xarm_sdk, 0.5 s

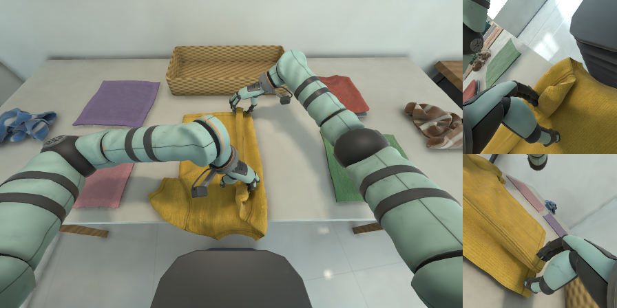R 644 -38 31, 0 19 -98, -1 98 19, 35, tips 12 15 104, 18 63 105, 3 64 105. L 358 -14 38, 0 19 -98, 0 98 19, 57, tips 12 -5 104, 18 -74 105, 3 -74 105. Base. Head 0 45. Camera 200 -1 468, 51 0 -86, 0 -100 0
right.set_servo_cartesian([643.9, -37.8, 31.3, 168.8, 0.2, -179.7])
right.set_gripper_position(371)
right.move_thumb(12.4, 15.5, 104.1)
right.move_index(17.8, 62.8, 105.1)
right.move_middle(3.1, 63.6, 105.2)
left.set_servo_cartesian([358.4, -14.3, 38.0, 169.1, 0.1, -179.9])
left.set_gripper_position(602)
left.move_thumb(12.4, -4.6, 104.3)
left.move_index(17.6, -74.2, 105.3)
left.move_middle(3.2, -74.4, 105.1)
base.move(0.0, 0.0, 0.0)
head.move(-0.1, 44.7)

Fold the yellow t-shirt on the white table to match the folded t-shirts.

right.set_servo_cartesian([642.5, -14.5, 31.6, 168.8, 0.2, -179.7])
right.set_gripper_position(373)
right.move_thumb(12.5, 15.2, 104.2)
right.move_index(17.8, 62.7, 105.0)
right.move_middle(3.1, 63.7, 105.2)
left.set_servo_cartesian([356.9, 22.8, 37.9, 169.0, 0.0, -179.9])
left.set_gripper_position(605)
left.move_thumb(12.5, -4.4, 104.3)
left.move_index(17.5, -73.7, 105.2)
left.move_middle(3.2, -74.6, 105.1)
base.move(0.1, 0.0, 0.0)
head.move(0.1, 44.6)
